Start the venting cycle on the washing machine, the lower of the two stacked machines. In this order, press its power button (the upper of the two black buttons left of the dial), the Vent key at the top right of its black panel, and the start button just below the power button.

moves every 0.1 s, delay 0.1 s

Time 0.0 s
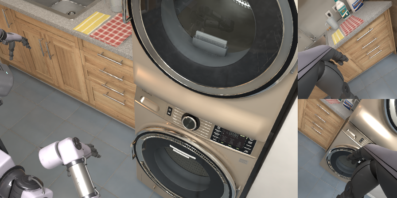C547 R436775416500600500553500585096t515488623i526605624m505606625r484606622l460602603e464758333 L331775585500600500447500415096t515512623i526395624m505394625r484394622l460398603e272713500

hold
Rt507504501i500503499m500501500
Rt537527501i501509496m500509499r500504499
Rt558557487i503525486m500522495r499514495l499505497
Rt550581467i504532477m500539482r497528485l498510493
Rt510587453i503529476m500535479r497531480l496517486
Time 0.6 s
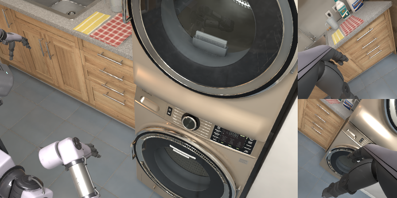C547 R436775416500600500553500585088t553513623i527615620m505617624r483612620l460603603e464758333 L331775585500600500447500415096t515512623i526395624m505394625r484394622l460398603e272713500

Rt485561464i502515485l496516484
Ri501504496l498507493
Rt487509497i500502498m500500501
Rt493497506i499493506m500475517r501489509l500501498
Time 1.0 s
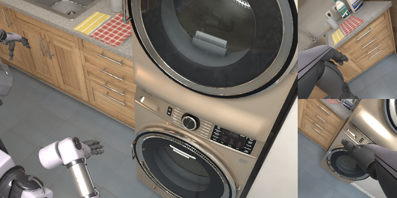C547 R436775416500600500553500585031t564599576i530640602m505651604r480642601l456619589e464758333 L331775585500600500447500415096t515512623i526395624m505394625r484394622l460398603e272713500

Rt491489513i498483514m500417517r506440521l505475514
Rt484483516i497476517m500394475r509402492l514433507
Rt478481515i498484510m500423444r507413450l516420472
Rt483488507i499489506m500471450r503458439l510448450
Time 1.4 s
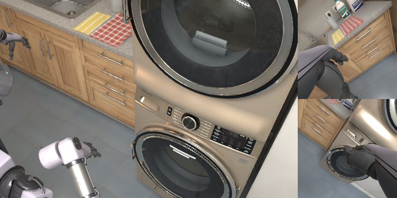C547 R436775416500600500553500585000t551591588i528624614m505568619r486580620l463588605e464758333 L331775585500600500447500415096t515512623i526395624m505394625r484394622l460398603e272713500

Rt491494501i499492503
Rt497497500m500500493
Rt498498501m500501494l500501496
Rt499499500r500500499 B504498497
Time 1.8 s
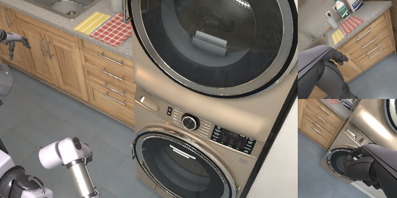C547 R436775416500600500553500585000t534579595i527611621m505540568r489538560l473536556e464758333 L331775585500600500447500415096t515512623i526395624m505394625r484394622l460398603e272713500

Rt499500499m500500498l500500499 B513492490
B525484480
B538475470
B547469462
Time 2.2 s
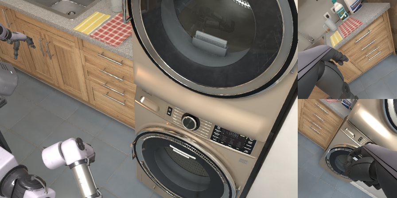C547 R441775416500600500556500583000t533578595i526610621m505540564r489538559l473536555e468758332 L340775587500600500444500417096t515512623i526395624m505394625r484394622l460398603e280713504

B552466458
B552466458
B551467459
B544472464
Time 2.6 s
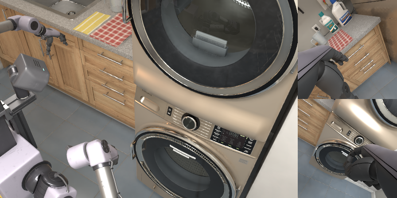C547 R464775414500600500565500576000t533578594i526610621m505540564r489538559l473536554e481758328 L384775596500600500435500424096t515512623i526395624m505394625r484394622l460398603e314713520

B535478472
B523485481
hold
hold
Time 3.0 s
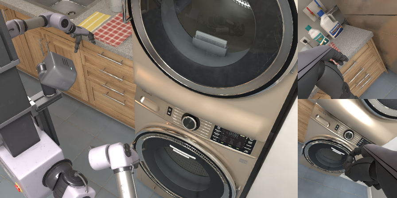C547 R482775412500600500571500571000t533578594i526610621m505540564r489538559l473536554e491758324 L417775599500600500429500429096t515512623i526395624m505394625r484394622l460398603e341713529

hold
hold
hold
hold
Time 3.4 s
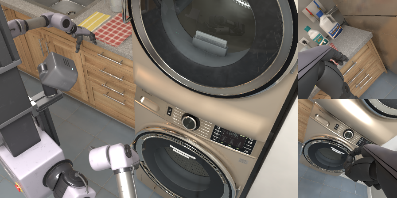C547 R481775411500600500571500570000t533578594i526610621m505540564r489538559l473536554e490758324 L417775599500600500429500430096t515512623i526395624m505394625r484394622l460398603e341713529

hold
hold
R506504509502500501500
R513509519505500501500
